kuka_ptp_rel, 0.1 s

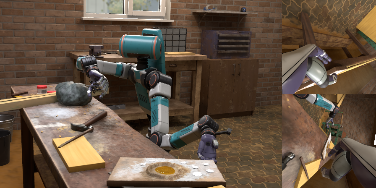R joints 116 -8 -84 73 112 -35 -81, 525 368 167, 56 60 -58, -73 68 0, 21, tips 15 20 122, 15 75 123, 7 36 87, -9 31 79, -18 32 70. L joints 35 29 96 101 24 -76 144, 196 841 14, 44 85 27, -25 -17 95, 42, tips 15 -20 121, 21 -76 123, 4 -76 122, -13 -76 120, -28 -78 107. Torso joints 164. Camera 1029 1916 525, -42 -88 -21, -91 42 3

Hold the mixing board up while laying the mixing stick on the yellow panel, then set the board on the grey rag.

END
